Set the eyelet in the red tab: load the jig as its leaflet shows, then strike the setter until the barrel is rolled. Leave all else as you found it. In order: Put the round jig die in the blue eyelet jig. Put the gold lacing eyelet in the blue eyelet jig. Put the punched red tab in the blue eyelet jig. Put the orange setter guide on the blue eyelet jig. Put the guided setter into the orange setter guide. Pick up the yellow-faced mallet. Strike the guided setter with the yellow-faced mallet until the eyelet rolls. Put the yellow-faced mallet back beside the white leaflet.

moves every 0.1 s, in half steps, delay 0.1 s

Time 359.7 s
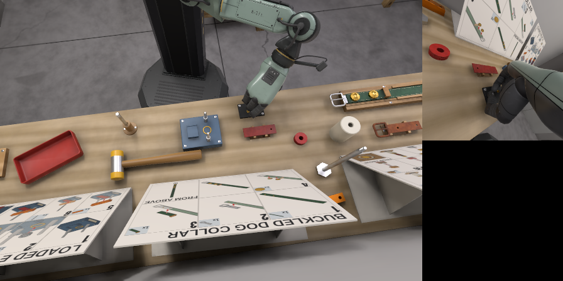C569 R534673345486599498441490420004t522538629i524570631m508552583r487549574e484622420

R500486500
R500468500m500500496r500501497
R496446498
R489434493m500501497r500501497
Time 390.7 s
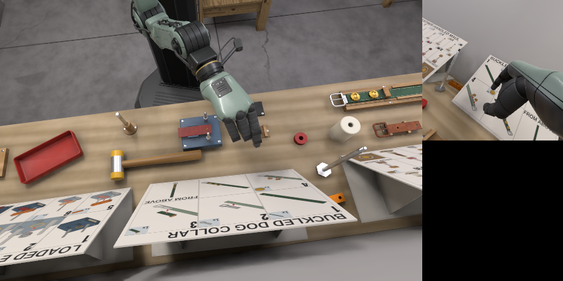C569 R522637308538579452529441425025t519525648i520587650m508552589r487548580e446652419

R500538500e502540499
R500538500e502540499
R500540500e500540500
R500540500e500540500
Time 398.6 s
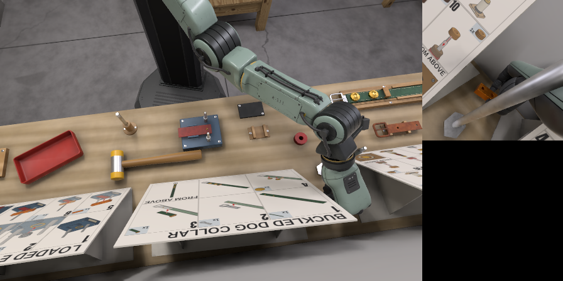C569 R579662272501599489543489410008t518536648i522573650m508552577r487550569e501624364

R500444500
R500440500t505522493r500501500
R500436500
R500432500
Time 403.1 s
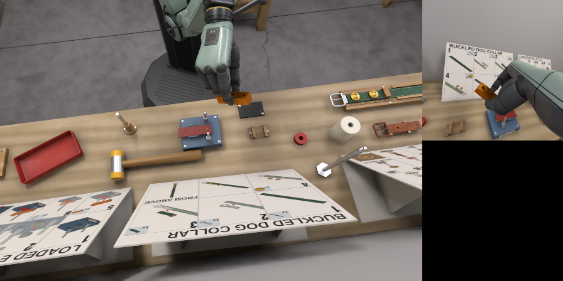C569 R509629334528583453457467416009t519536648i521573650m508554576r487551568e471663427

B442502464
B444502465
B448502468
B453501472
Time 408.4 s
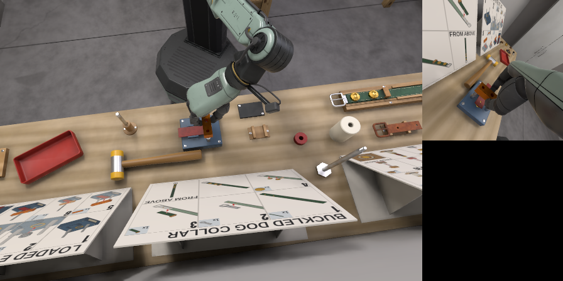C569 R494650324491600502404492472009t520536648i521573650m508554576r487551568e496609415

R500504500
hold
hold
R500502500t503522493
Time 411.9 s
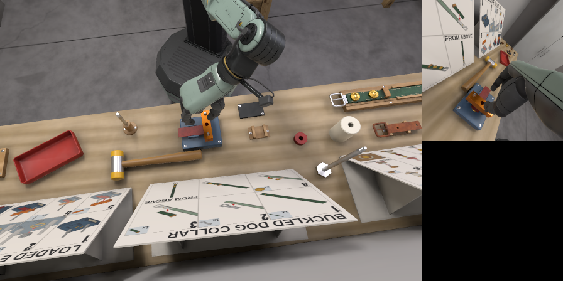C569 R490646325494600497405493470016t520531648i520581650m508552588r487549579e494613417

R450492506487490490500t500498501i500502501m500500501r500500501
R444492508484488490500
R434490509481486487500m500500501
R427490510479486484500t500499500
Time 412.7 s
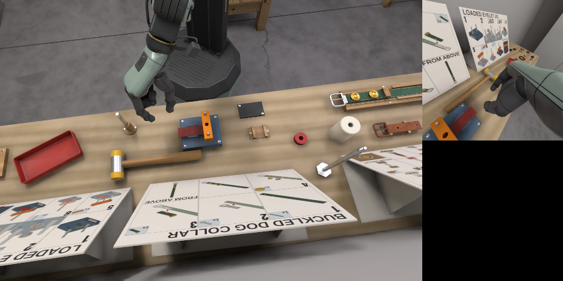C569 R461641327518593469413501450019t520530649i520583651m508552590r487549579e471640430

R418488509476484484500
R420488511474484482500
R420488511474482482500
R424494510476484484500
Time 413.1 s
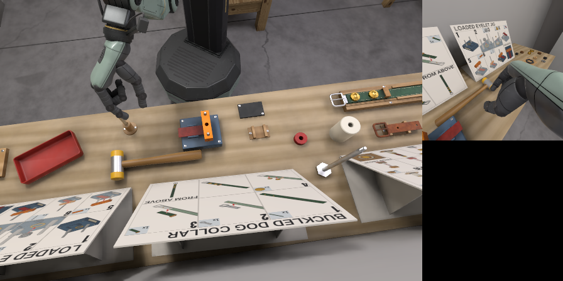C569 R444638328535583456421501439019t520530649i520583651m508552590r487549579e456647438

R433502508480486486500
R450514506485490489500
R474528501492496494500
R493528501496498498500
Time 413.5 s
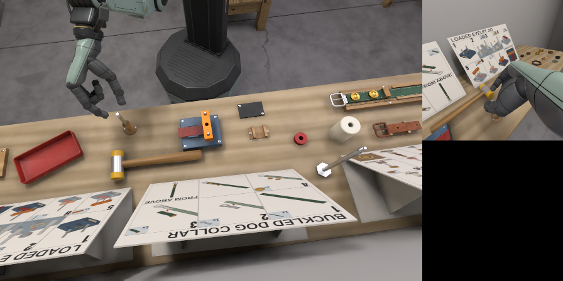C569 R432639329547573450427500432019t520530649i520583651m508552590r487549579e445652446

R500514500
hold
hold
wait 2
R502512499
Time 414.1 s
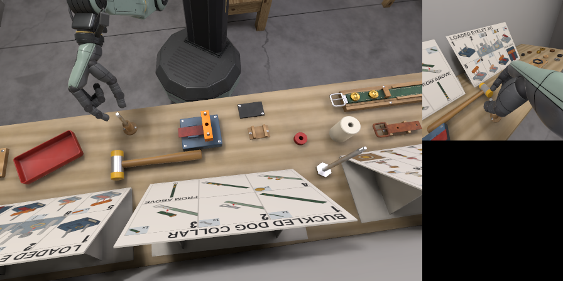C569 R431641329547572449427500431019t520530649i520583651m508552590r487549579e445653448

R500526497
R500530497
R499526498
R500524500
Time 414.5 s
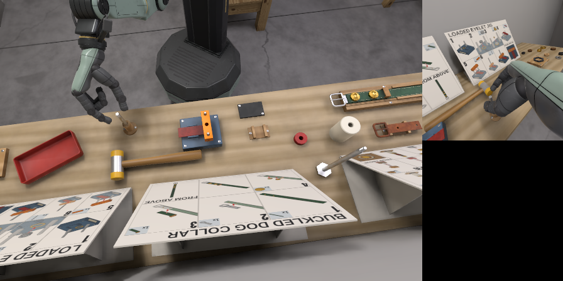C569 R431646329547572449427500431019t520530649i520583651m508552590r487549579e445654450

R500520500
R500510500
hold
R500500500
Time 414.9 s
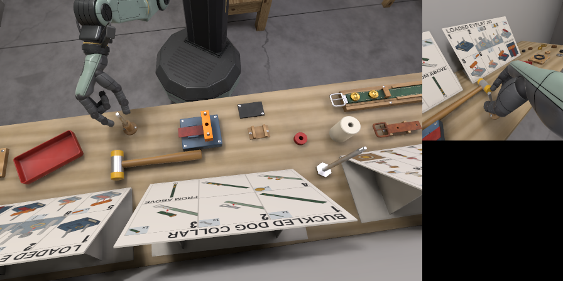C569 R431650328547572449427500431019t520530649i520583651m508552590r487549579e446655452

Rt500504500i500494499
Rt500505500i500493500
Rt500505500
Rt500504500i501495500
Rt500504500i501493500
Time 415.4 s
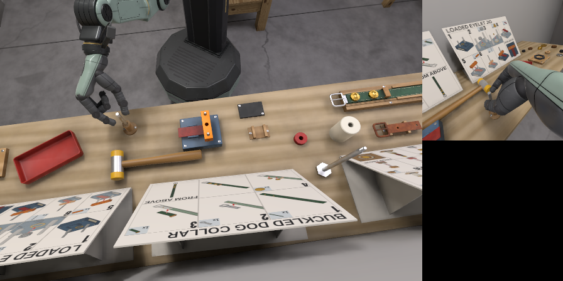C569 R431650328547572449427500431011t520534649i520577651m508552590r487549579e446655452

Rt500504500i501493500
Rt500504500i501494500
Rt500504500i501493500
Rt500504500i501494500
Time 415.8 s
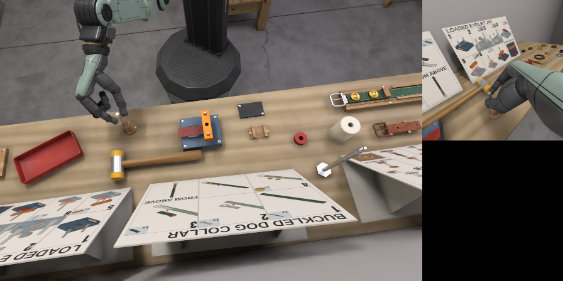C569 R431650328547572449427500431003t520539649i522569651m508552590r487549579e446655452

Rt499505500i500494500
Rt500503499i501495498
Rt500508497i501491496m500500497r500500498
Rt501513495i502488495m500499496r500500496
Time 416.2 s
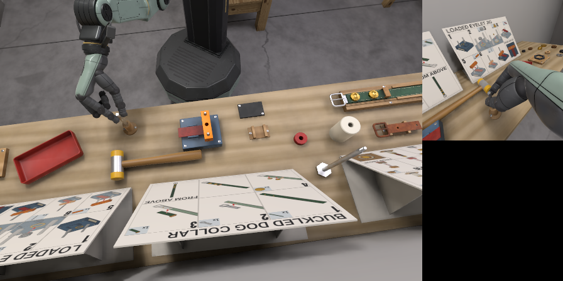C569 R431650328547572449427499431000t520540649i522565651m508552590r487549579e446655452

Rt502516495
Rt502516495i502492496m500500496r500500496
Rt502515496i501493497m500500496r500500497
Ri501493497m500500496r500500497
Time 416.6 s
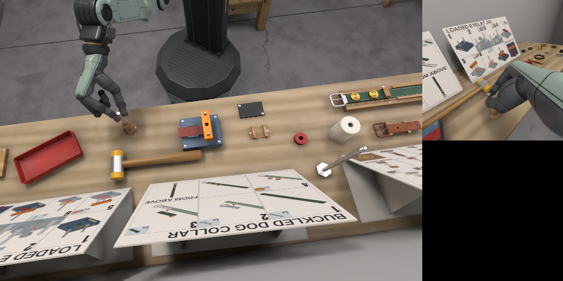C569 R431650328547572449427500431000t519538649i523561650m508552586r487549576e446655452

Ri501493497m500500496r500501497
hold
R500492500i501493497m500500496r500501497
R500478500
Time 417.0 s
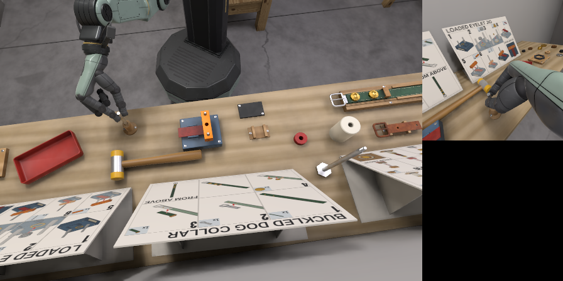C569 R431650328547572449427500431000t519538649i523561650m508552580r487549571e446655452

R500458500i501493497m500501497r500501497
R500442500
R516436500
R541438496503498500500t503516496i501493497m500501499r499501499
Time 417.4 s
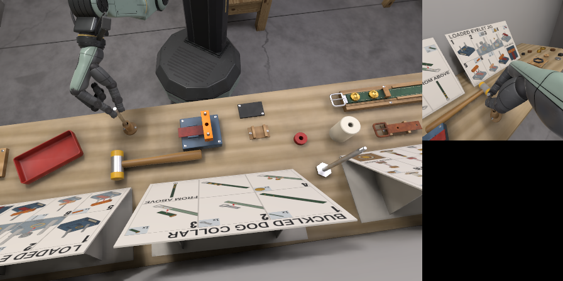C569 R431642328547572449427499432000t519538649i523561650m508553577r487550568e445653448

R569454491505494503500
R590472486505492503500
R600488485505492503500
R603492488505492503500
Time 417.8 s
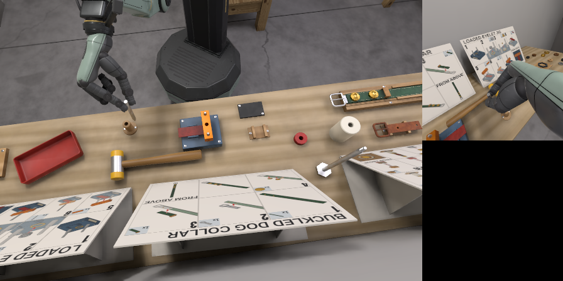C569 R446632327548574453429500429000t519538649i522561650m508554576r486551567e450649441

R603492488505492503500
R602490487504490505500
R603492488504490505500
R603492488505492503500
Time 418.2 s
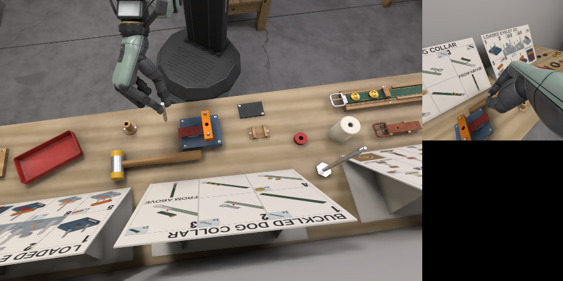C569 R469630325548577459434501425000t519538649i522561650m508554576r486551567e460646437

R597492488504492502500t504516495i501494497
R586492490504492502500
R562500492
R534514497501498502500
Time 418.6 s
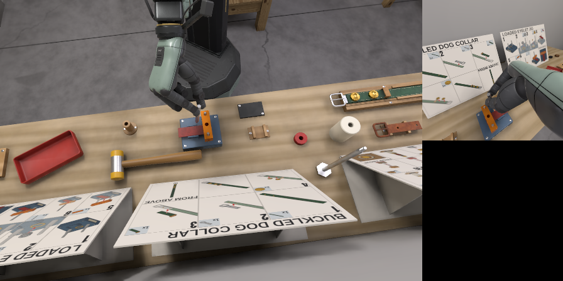C569 R490629322549580465439502421000t519539649i522561650m508554576r486551567e470642433

R514516498
hold
R498502501
hold
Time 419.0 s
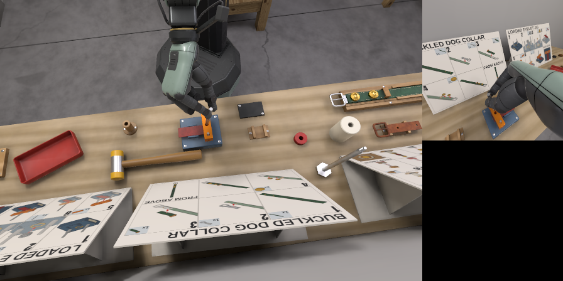C569 R495631322548581466439502420000t519539649i522561650m508554576r486551567e473642433

hold
R500498500
Rt505516495i501494497
hold
hold
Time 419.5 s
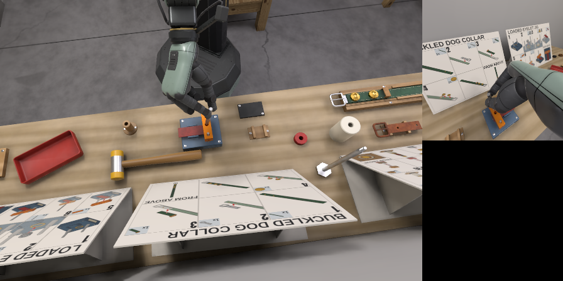C569 R495631322548580465439502420000t519539649i522561650m508554576r486551567e473642433

R498504501502500499500
R498508501505500496500
R498510501
R497510500
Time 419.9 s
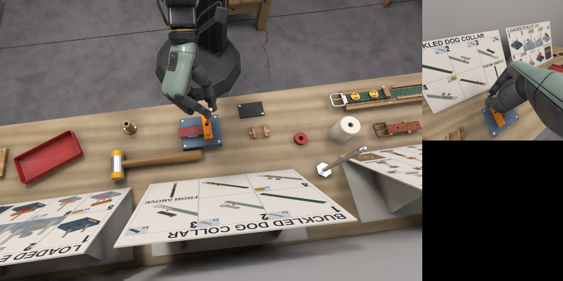C569 R495632322549580467440504420000t520539649i522561650m508554576r486551567e472642433

R498512501
R498512501
R497510503
R497508503
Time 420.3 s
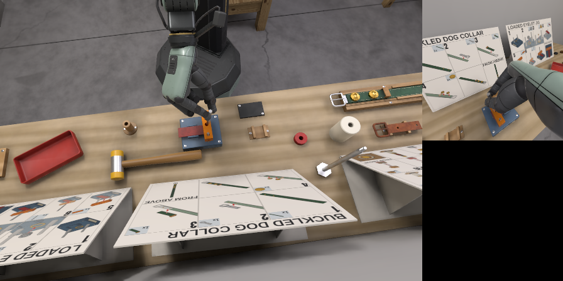C569 R495635322550580467440505420000t520538649i522561650m508554576r486551567e472643434

R500504500
R500502500
R502502499
R502502499
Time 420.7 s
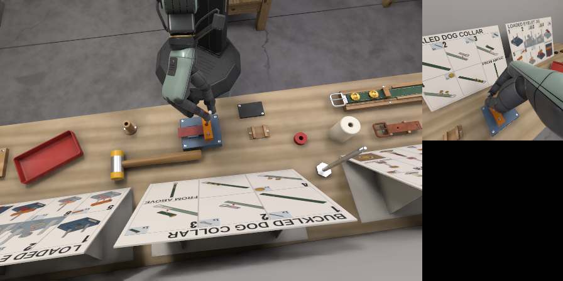C569 R494636322550580467440505420000t520538649i522561650m508554576r486551567e472644435

R502502499499500498500
R500502500497500497500
R495502504496500493500
R491504508494500490500
